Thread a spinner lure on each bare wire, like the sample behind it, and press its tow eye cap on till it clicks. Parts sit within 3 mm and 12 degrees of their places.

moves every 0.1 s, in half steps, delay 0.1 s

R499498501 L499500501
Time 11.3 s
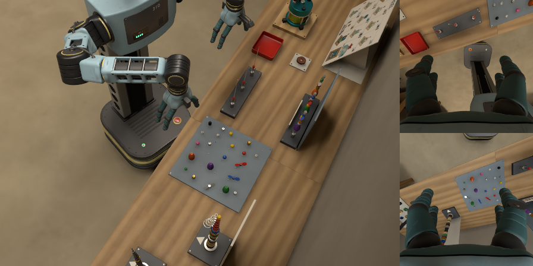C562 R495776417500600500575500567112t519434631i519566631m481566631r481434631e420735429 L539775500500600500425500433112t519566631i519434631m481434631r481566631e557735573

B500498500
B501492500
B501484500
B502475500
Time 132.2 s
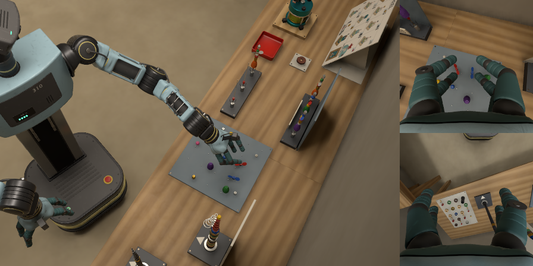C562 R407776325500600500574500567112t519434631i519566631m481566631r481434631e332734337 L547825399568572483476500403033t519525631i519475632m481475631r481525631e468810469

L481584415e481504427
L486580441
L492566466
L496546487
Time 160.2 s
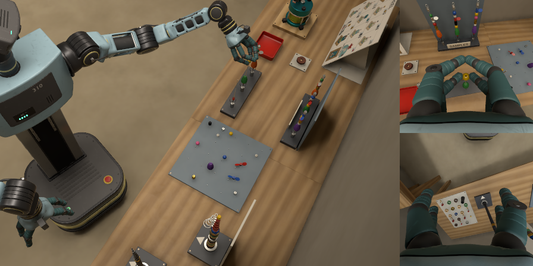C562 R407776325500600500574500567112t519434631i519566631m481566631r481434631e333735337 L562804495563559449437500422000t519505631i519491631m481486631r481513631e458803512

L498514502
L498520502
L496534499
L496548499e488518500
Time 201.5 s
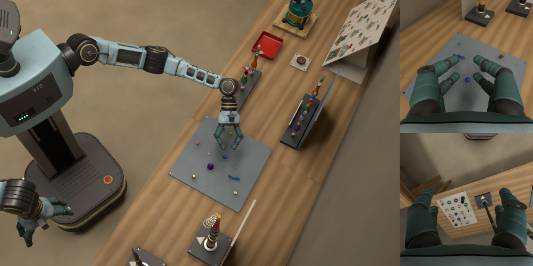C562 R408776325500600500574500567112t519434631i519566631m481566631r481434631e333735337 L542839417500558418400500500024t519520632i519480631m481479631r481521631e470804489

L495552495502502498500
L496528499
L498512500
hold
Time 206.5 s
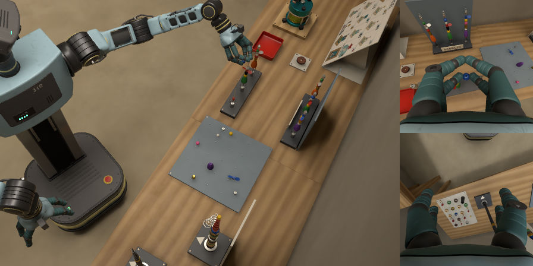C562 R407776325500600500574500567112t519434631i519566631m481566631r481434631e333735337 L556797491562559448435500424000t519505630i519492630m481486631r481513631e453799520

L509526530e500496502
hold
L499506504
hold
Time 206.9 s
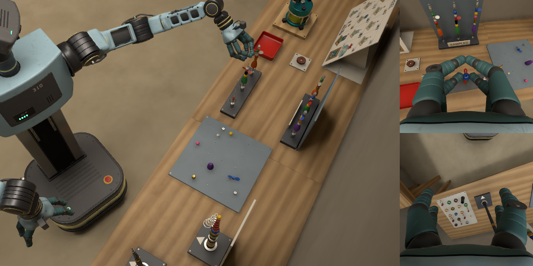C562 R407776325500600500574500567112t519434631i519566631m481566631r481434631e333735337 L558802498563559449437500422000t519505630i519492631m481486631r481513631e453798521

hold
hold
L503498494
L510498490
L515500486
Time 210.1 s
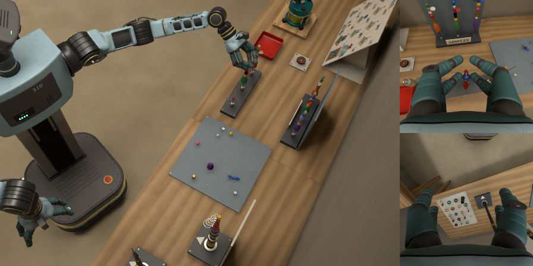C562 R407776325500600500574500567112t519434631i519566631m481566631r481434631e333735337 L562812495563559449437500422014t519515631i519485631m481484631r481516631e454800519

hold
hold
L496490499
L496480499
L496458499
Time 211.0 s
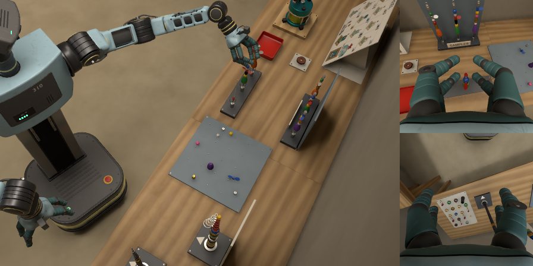C562 R407776325500600500574500567112t519434631i519566631m481566631r481434631e333735337 L562802495563559449437500422022t519519631i519481631m481481631r481519631e456796519

L469412435504518503500e518456501
L458442409505526505500e512466502
L450474393505530505500
L447504387505532505500
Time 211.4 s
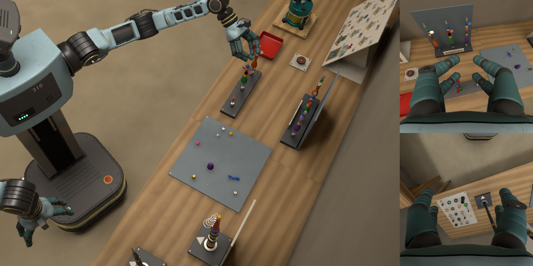C562 R407776325500600500574500567112t519434631i519566631m481566631r481434631e333735337 L558787486558561446432500427022t519519631i519481631m481481631r481519631e459789520

L449530389505534505500
L452554396505534507500
L456574405505534507500
L461590416507532505500
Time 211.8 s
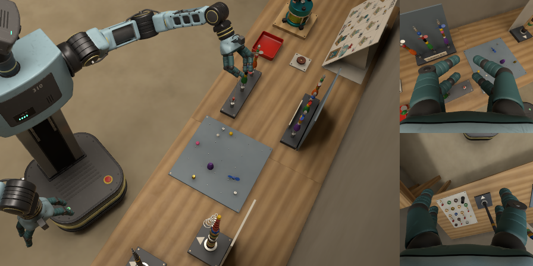C562 R407776325500600500574500567112t519434631i519566631m481566631r481434631e333735337 L549792465544565438418500443022t519519631i519481631m481481631r481519631e459790519

L465602426507534505500
L468610439508534503500e503502496
L473616448508534503500
L477622459508532503500
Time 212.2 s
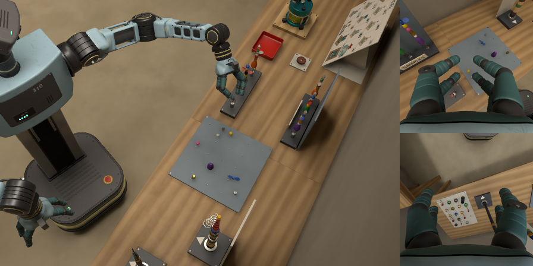C562 R407776325500600500574500567112t519434631i519566631m481566631r481434631e333735337 L544806454532569434410500457022t519519631i519481631m481481631r481519631e459791518

L481624468508532503500
L484628475508532503500
L489628482508532501500
L492620488506526501500
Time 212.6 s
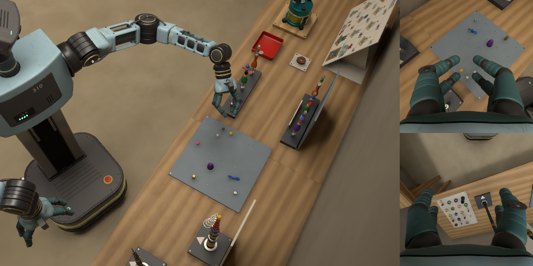C562 R407776325500600500574500567112t519434631i519566631m481566631r481434631e333735337 L541827447517572433403500475022t519519631i519481631m481481631r481519631e462791516

L493602493504516501500
L492576497
L494550499
L496526499
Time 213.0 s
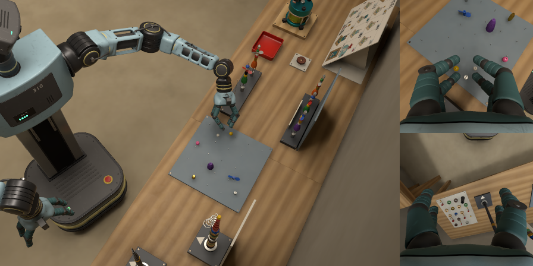C562 R408776325500600500574500567112t519434631i519566631m481566631r481434631e333735337 L540846445509574433401499486022t519519631i519481631m481481631r481519631e464796510

L496512499
hold
hold
hold
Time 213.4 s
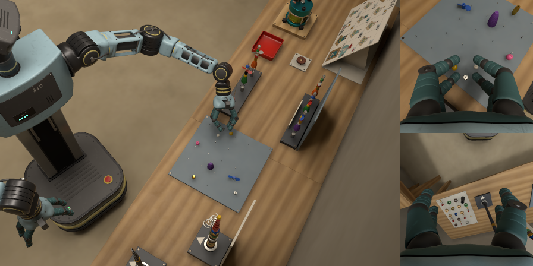C562 R407776325500600500574500567112t519434631i519566631m481566631r481434631e333735337 L540850445509574433401500486022t519519631i519481631m481481631r481519631e464798509

hold
L498500502
L497506504
L497512504
L498518502
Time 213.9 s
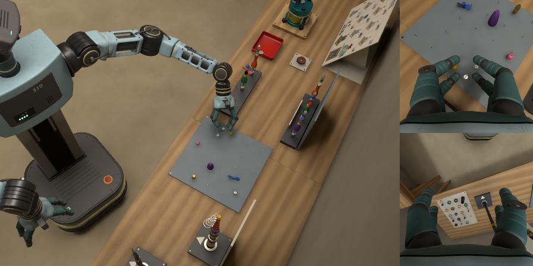C562 R407776325500600500574500567112t519434631i519566631m481566631r481434631e333735337 L540850446509574434401500486022t519519631i519481631m481481631r481519631e464798509

L498520500
L498522500
L498518502
L498512502
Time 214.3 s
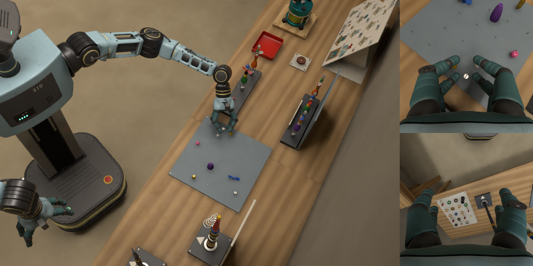C562 R407776325500600500574500567112t519434631i519566631m481566631r481434631e333735337 L540854446509574434401500486022t519519631i519481631m481481631r481519631e464800507

L498506502
hold
hold
L496498499
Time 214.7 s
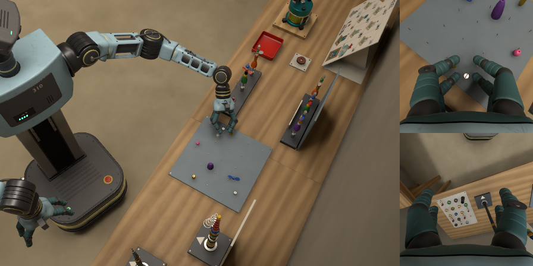C562 R407776325500600500574500567112t519434631i519566631m481566631r481434631e333735337 L540856446509574434401500486022t519519631i519481631m481481631r481519631e464801507

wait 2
Lt500494500i500505500m500505500r500496500
hold
Lt500494500i500505500m500505500r500496500
Lt500494500i500505500m500505500r500496500
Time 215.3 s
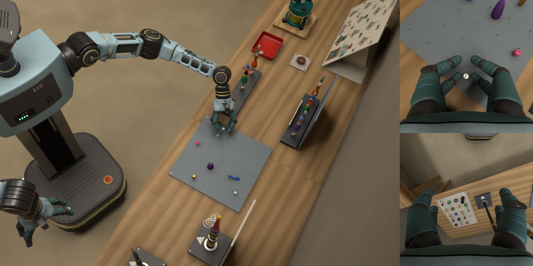C562 R407776325500600500574500567112t519434631i519566631m481566631r481434631e333735337 L540856446509574434401500486013t519514631i519485631m481484631r481516631e464801507

Lt500494500i500505500m500505500r500496500
Lt500494500i500505500m500505500r500496500
Lt500494500i500505500m500501500r500500501
Li500505500r500501500
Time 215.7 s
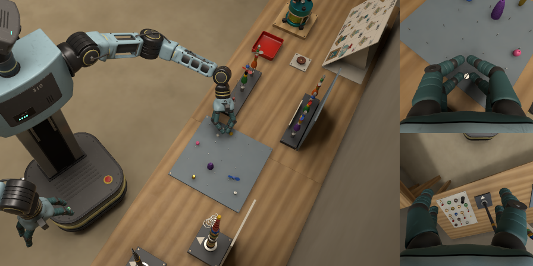C562 R407776325500600500574500567112t519434631i519566631m481566631r481434631e333735337 L540856446509574434401500486001t519507631i519490631m481488632r481514631e464801507

L498492500i500505500
L498484500t500497498i500505498m500507498r500493498
L498466502
L496444501t500495498i500505497m500508498r500492498
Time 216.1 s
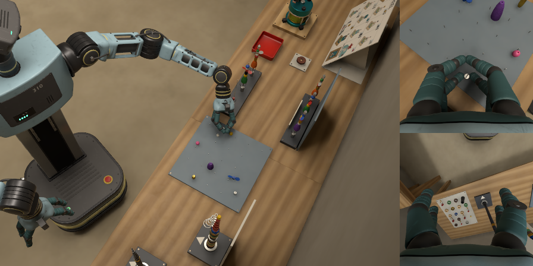C562 R407776325500600500574500567112t519434631i519566631m481566631r481434631e333735337 L540854446509574434401500486000t519505631i519492632m481489631r481513631e464801507

L497416504500492500500
L499392508500480500500
L500376512500472500500
L499368514500468500500
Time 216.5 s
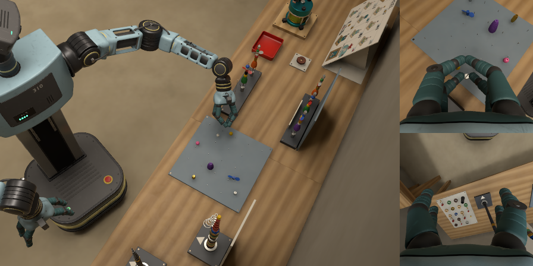C562 R408776325500600500574500567112t519434631i519566631m481566631r481434631e333735337 L541841447514574435402500479000t519504631i519492631m481489632r481513632e463795512

L500368520500466500500m500507497
L505370529500464500500t500497498i500505498
L510376545500462500500
L517382562500462500500
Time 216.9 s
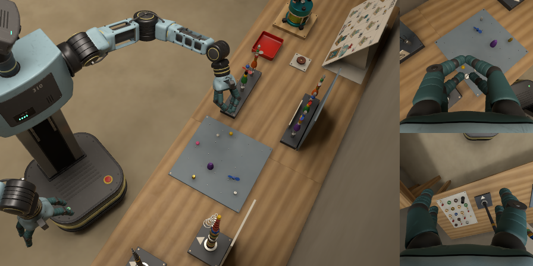C562 R407776325500600500574500567112t519434631i519566631m481566631r481434631e333735337 L542819450526575439408500460000t519504631i519492631m481489632r481513632e460789518

L522398579500464500500t500498499
L529418597500464500500i500504498
L533442608500464500500e493498507
L539466619500462500500e490498508
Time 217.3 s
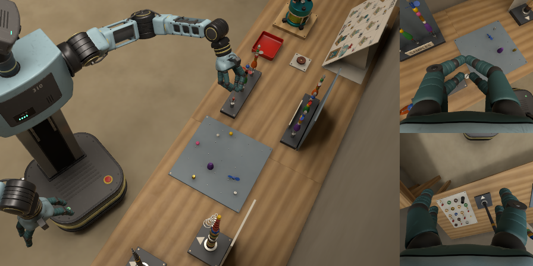C562 R407776325500600500574500567112t519434631i519566631m481566631r481434631e333735337 L547802464539574445418500442000t519505631i519492631m481489632r481513632e459789520

L543488622500464500500
L544504624500464500500
L544512614502470500500
L540514595502480500500
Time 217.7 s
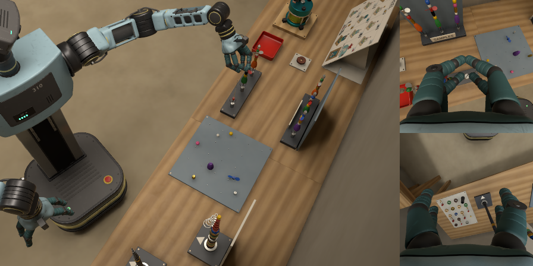C562 R407776325500600500574500567112t519434631i519566631m481566631r481434631e333735337 L554800484549574454432499427000t519505631i519492631m481489632r481513632e458788521

L532510571502488498500
L520506546
L511502526
L504500513
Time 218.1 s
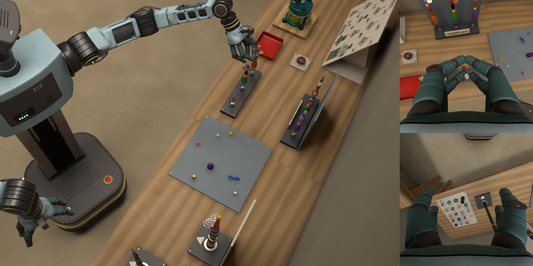C562 R408776325500600500574500567112t519434631i519566631m481566631r481434631e333735337 L560802495552574458437500422000t519505631i519492631m481489632r481513632e459787520

L499500504500500500500
hold
hold
hold
L502498498i500503498
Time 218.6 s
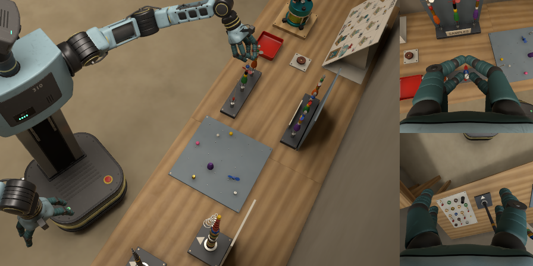C562 R407776325500600500574500567112t519434631i519566631m481566631r481434631e333735337 L560802496552574458437500422000t519505631i519492631m481489632r481513632e459786520

L507500495
L509500494
L510500492
L507502493t500498499
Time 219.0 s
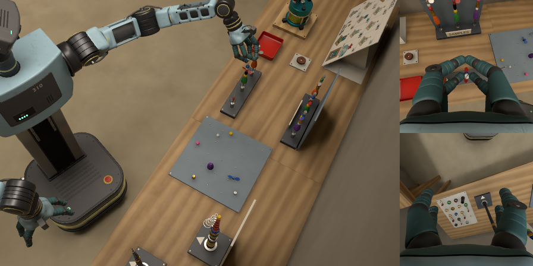C562 R407776325500600500574500567112t519434631i519566631m481566631r481434631e333735337 L562802496552574458437500422000t519505631i519491630m481489632r481513632e460785520

L503502496
L500504498
L498504500
L498504500
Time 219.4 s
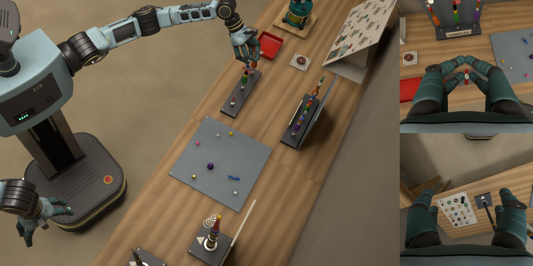C562 R407776325500600500574500567112t519434631i519566631m481566631r481434631e333735337 L563803495552574458437500422000t519504631i519491630m481489632r481513632e461784519

L496506499
L496508499
L496510501
L496508501
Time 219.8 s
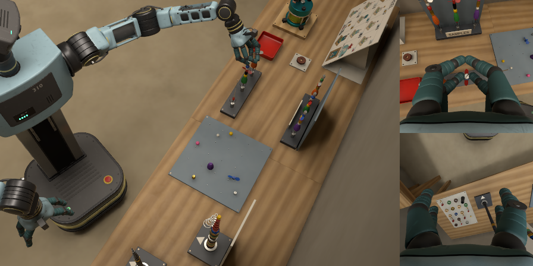C562 R407776325500600500574500567112t519434631i519566631m481566631r481434631e333735337 L563805495552574458437500422000t519504631i519491630m481489632r481513632e461784519

Lt500499499
hold
hold
Lt500498499
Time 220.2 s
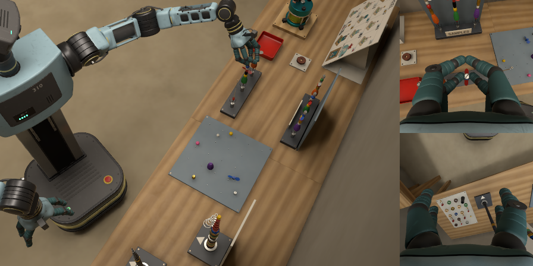C562 R407776325500600500574500567112t519434631i519566631m481566631r481434631e333735337 L563806495552574458437500422000t519505631i519492630m481489632r481513632e461785519

hold
Lt500499499i500502499m500505497r500494497
Lt500505500i500497500m500501498r500498498
Lt500511501i500492501m500496500r500502500
Lt500512501i500491501m500495500r500503500
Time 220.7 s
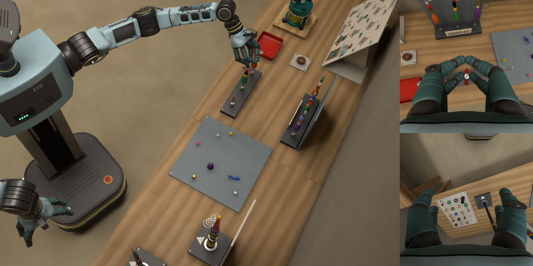C562 R407776325500600500574500567112t519434631i519566631m481566631r481434631e333735337 L563806495552574458437500422000t519506630i519491630m481489631r481513631e461785519

hold
Lt500503500i500497500
L496496499500502500500
L496496499500504500500
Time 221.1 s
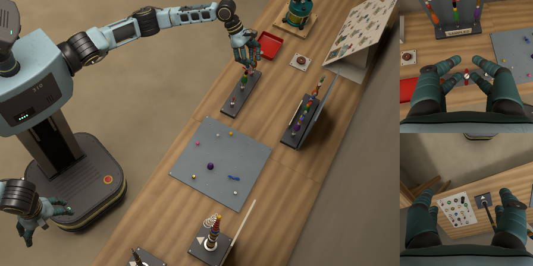C562 R407776325500600500574500567112t519434631i519566631m481566631r481434631e333735337 L563806495552574458437500422019t519517631i519483631m481484631r481516631e461785519

L496494499500510500500t500499500
L496492499500518500500i500501500
L496488499500526500500t500499500
L496484497500534500500
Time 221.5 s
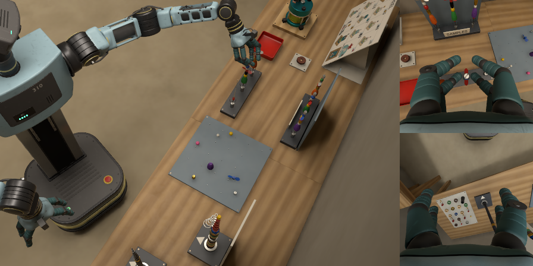C562 R407776325500600500574500567112t519434631i519566631m481566631r481434631e333735337 L563805495550575455433500425018t519517631i519483631m481484631r481516631e461784519

L494482497500536500500
L494482499500534498500
L494484501500526498500
L494486501500518498500
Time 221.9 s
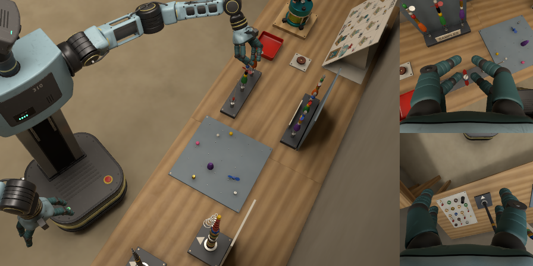C562 R407776325500600500574500567112t519434631i519566631m481566631r481434631e333735336 L563803494540575446420499440016t519516631i519484631m481484631r481516631e465775516

L496490501500512500500
L496494501500506500500
hold
hold
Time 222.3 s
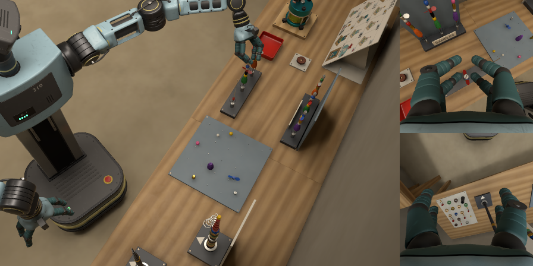C562 R407776325500600500574500567112t519434631i519566631m481566631r481434631e333735336 L563802494535574443415500447016t519516631i519484631m481484631r481516631e468767512

L494498499
hold
hold
hold
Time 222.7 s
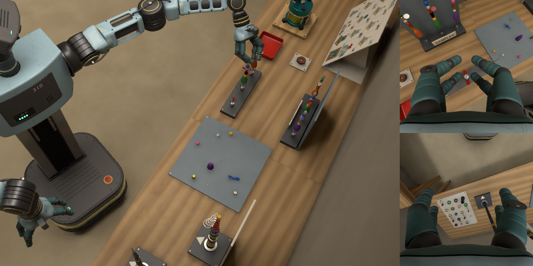C562 R407776325500600500574500567112t519434631i519566631m481566631r481434631e333735337 L563802494535574443415500447016t519516631i519484631m481484631r481516631e468767513

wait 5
Lt500495500i500505500m500505500r500495500
hold
Lt500495500i500505500m500505500r500495500
Lt500495500i500505500m500505500r500494500
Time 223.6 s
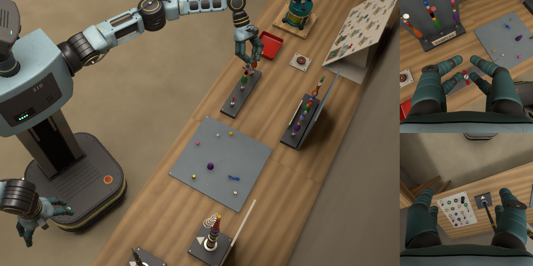C562 R407776325500600500574500567112t519434631i519566631m481566631r481434631e333735336 L563802494535574443415500447010t519513631i519487631m481487631r481513631e468767513

Lt500495500i500505500m500505500r500494500
Lt500495500i500505500m500505500r500494500
L494500501t500496500i500505500m500505500
L492502501t500495498i500506497m500507497r500493497
